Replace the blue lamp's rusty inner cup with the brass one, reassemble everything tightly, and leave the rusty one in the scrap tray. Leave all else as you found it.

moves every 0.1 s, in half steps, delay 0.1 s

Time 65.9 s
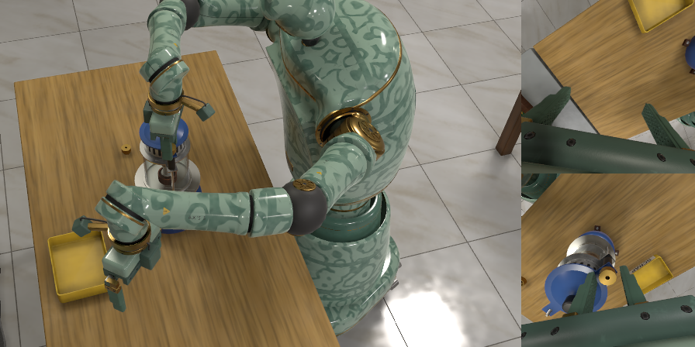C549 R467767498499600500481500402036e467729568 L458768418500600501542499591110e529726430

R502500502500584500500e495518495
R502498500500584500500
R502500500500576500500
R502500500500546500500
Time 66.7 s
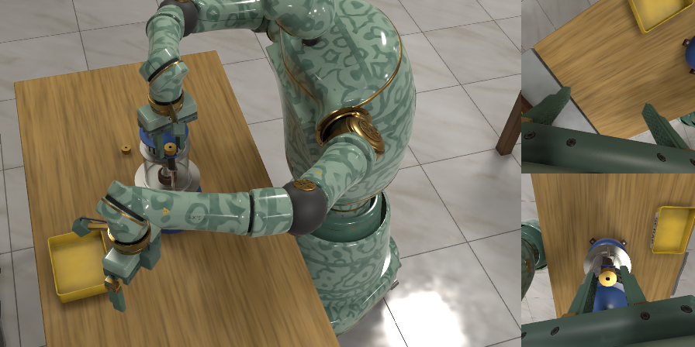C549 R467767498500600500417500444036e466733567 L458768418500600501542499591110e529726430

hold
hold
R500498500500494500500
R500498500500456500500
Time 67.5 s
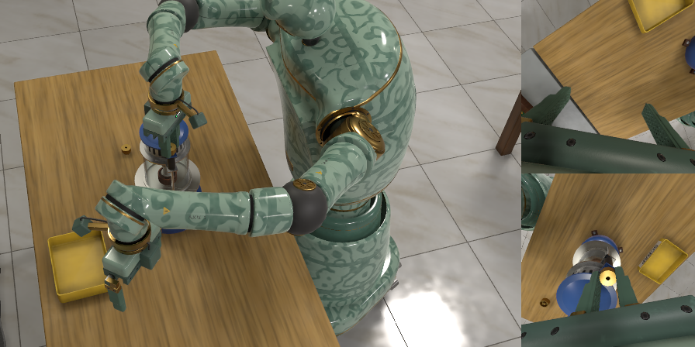C549 R467767498500600500466500406023e467730568 L458768418500600500542500591110e529726430

R500498500498398500500
R500498500498398500500e500496502
R500498500500398500500
R500498500500398500500
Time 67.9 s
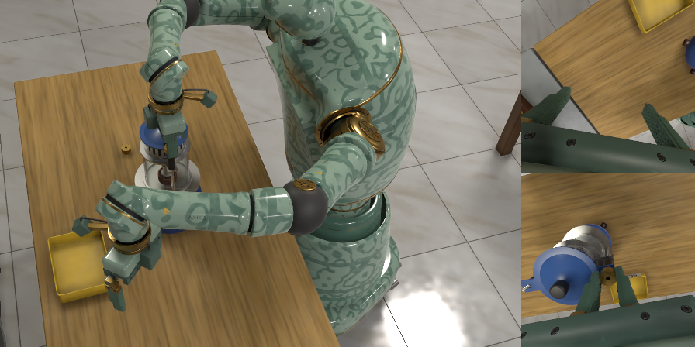C549 R467767498500600500543500410023e467728569 L458768418500600501542500591110e529726430

R500498500498398500500
R500498502498398500500
R500498502498396500500
R500498502500398500500
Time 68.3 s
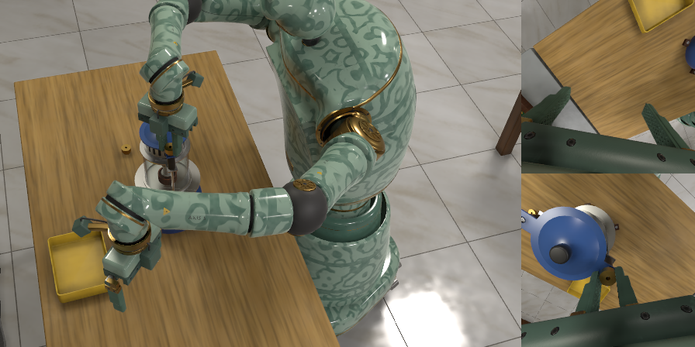C549 R467767498500600500595500467022e468725569 L458768418500600501542499591110e529726430

R500498502500398500500
R500498502500398500500
R500498502500398500500
R500498502500398498500e500502502
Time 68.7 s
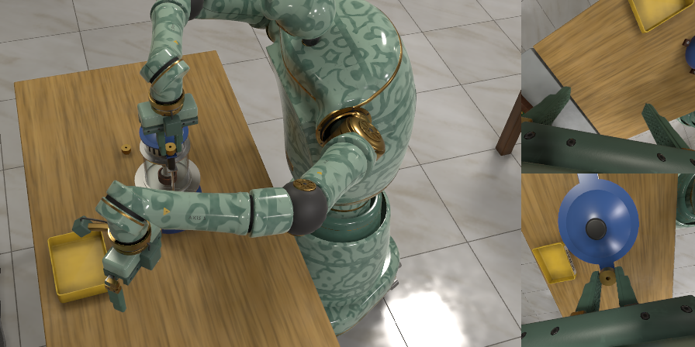C549 R467767498500600500590500544022e469723570 L458768418500600501542499591110e529726430

R500498502500396498500
R500498502500396498500
R500498502500398498500
R500498502500398500500
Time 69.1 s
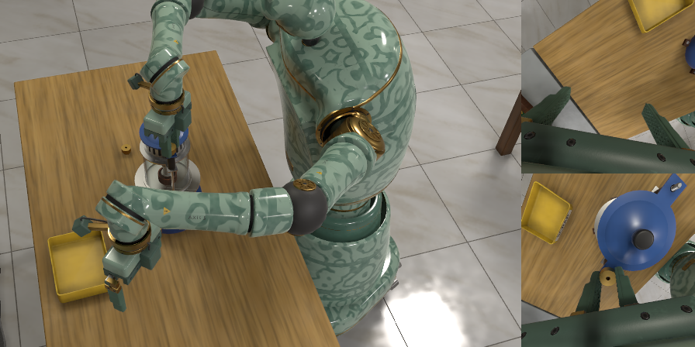C549 R467767498500600500532500595022e470722570 L458768418500600501542500591110e529726430

R500498502500398500500
R500498502500398500500
R500498502500406500514
R500498500500442500500
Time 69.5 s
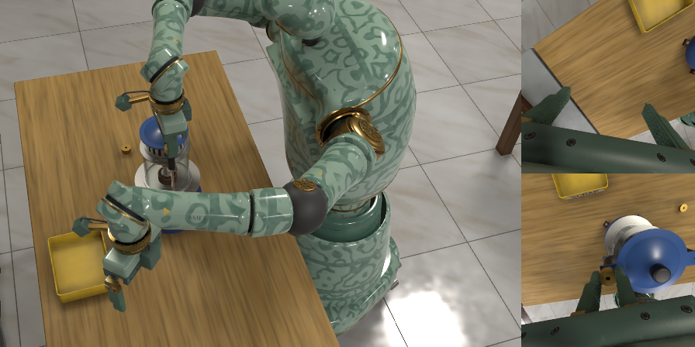C549 R467767498500600500456500590025e470721570 L458768418500600501542499591110e529726430

R500498500500480500500
hold
hold
hold
R502498500500546500500
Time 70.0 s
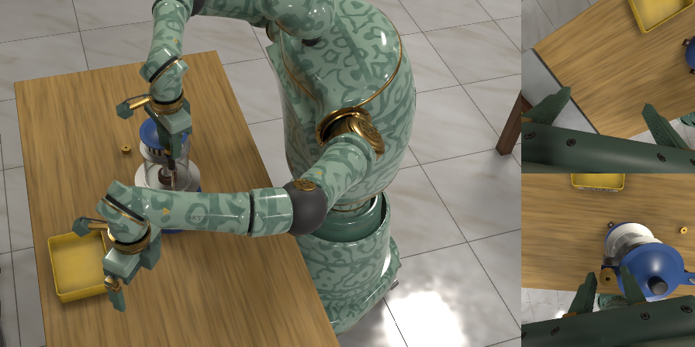C549 R467767498500600500441500581036e471720570 L458768418500600501542499591110e529726430

R502498500500590500500
R502500502500604500500
R502500502500604500500e494508497
R500498500500604500500
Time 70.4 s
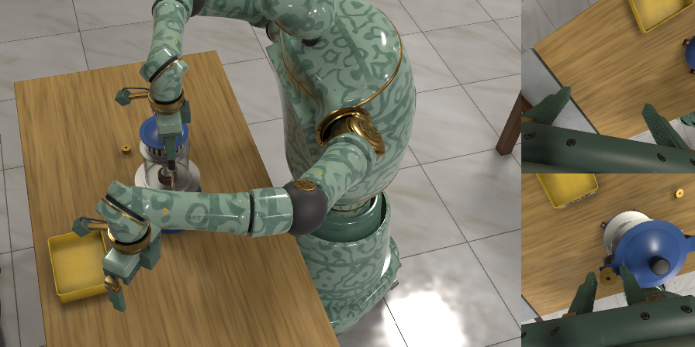C549 R467767498500600500491500600036e470721570 L458768418500600501542499591110e529726430

R500498500500604500500
R502500500500606500500
R502500502500606500500
R502498502500604500500e492512497
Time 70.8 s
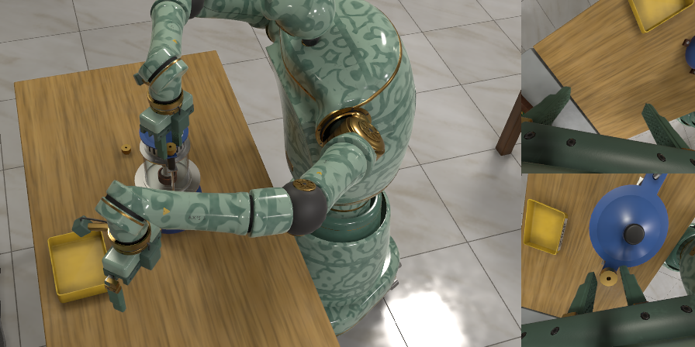C549 R467767498500600500566500575036e470722570 L458768418500600501542499591110e529726430

R502498500502604500500
R502500500502604502500
R502500500500606502500
R502500500500604500500
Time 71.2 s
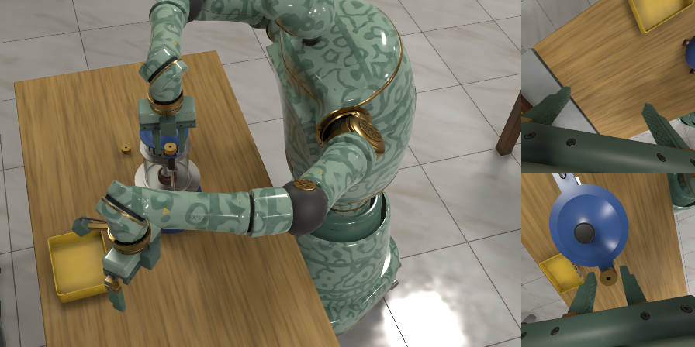C549 R467767498500600500600500504036e469724569 L458768418500600501542499591110e529726430

R502500502500602500500
R502498500500604502500
R502498500500604500500
R500498500500604500500e495516495 Le502500500
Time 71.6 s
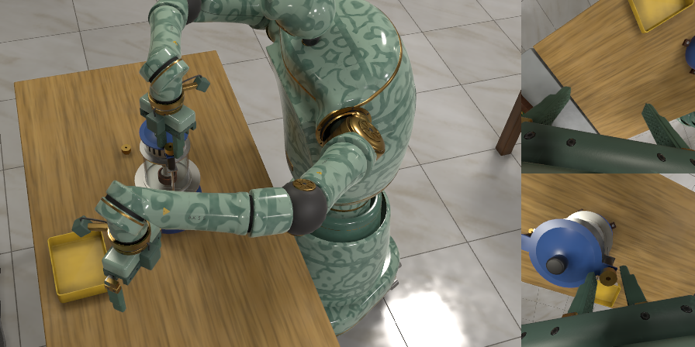C549 R467767498500600500572500431036e468726569 L458768418500600501542499591110e529726430

R500500502500606500500
R502500502502606500500
R502498500502604500500
R502500500500604500500
